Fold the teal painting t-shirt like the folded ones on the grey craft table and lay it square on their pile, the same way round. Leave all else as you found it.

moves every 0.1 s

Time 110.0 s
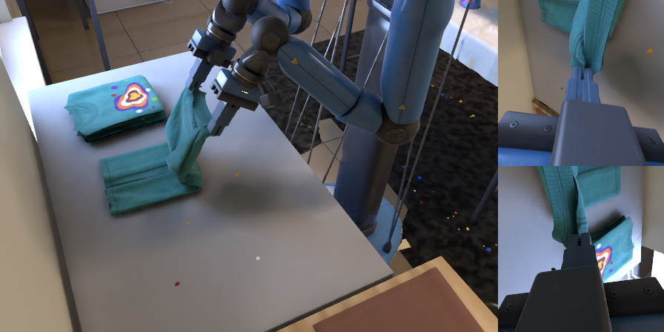C545 R464667483450583477421445472003e530658556 L479667444450583477579555528002e576659442

R511507504501500499500 L511507503501500499500
R505504502 L506504502
R501502501
hold
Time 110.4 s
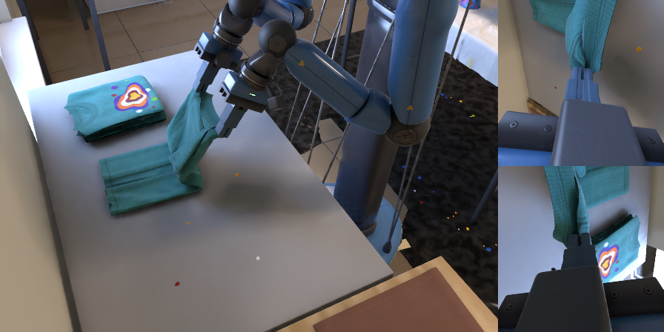C545 R467669484451584477421446471003e531657559 L482669445451584478579554529002e579659441

hold
hold
R505500502500500499500 L504500502500500499500
R510500503 L509500504
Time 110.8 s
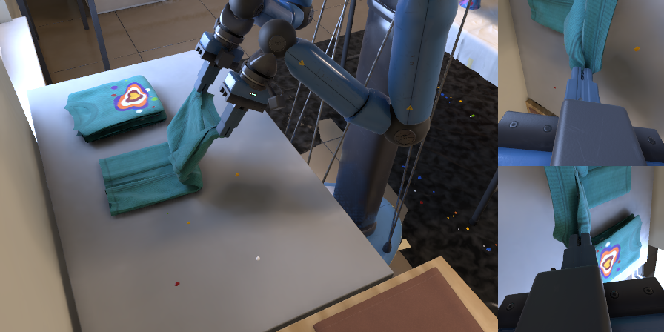C545 R469669485452585477420447471003e531657559 L483669445451585478580553529002e579659441

R515501505501500498500 L514501506500499498500
R519501506501500497500 L518502508501499497500
R521503507501500497500 L520503509501500497500
R521504507502500497500 L521504509501500497500
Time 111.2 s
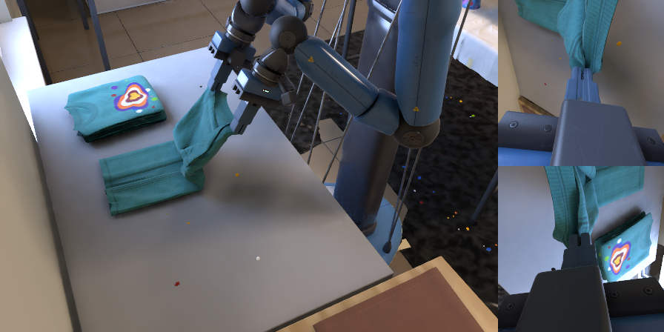C545 R476670487455586478419450470003e531656565 L490670448455586478581550530002e583658438

R522506507503500496500 L521506509502500496500
R522509507503500494500 L521509509503500494500
R523513508503500492500 L522513510504500492500
R525516508503500492500 L523516511504500492500
